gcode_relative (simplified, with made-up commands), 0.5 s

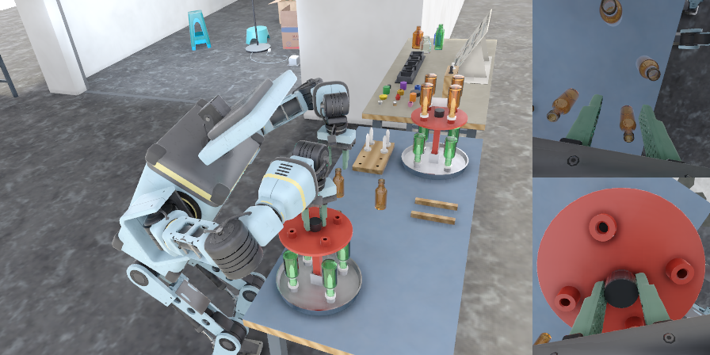R 455 -125 229, 0 -1 -100, -83 -56 0, 35. L 454 198 220, 0 0 -100, -98 19 0, 44. Base. Camera 701 -1032 995, -32 78 -54, 94 31 -11

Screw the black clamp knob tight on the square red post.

T1 G91 G1 X0.2 Y0.2 Z-0.1 A0.5 B0.1 C-59.2 S27.1
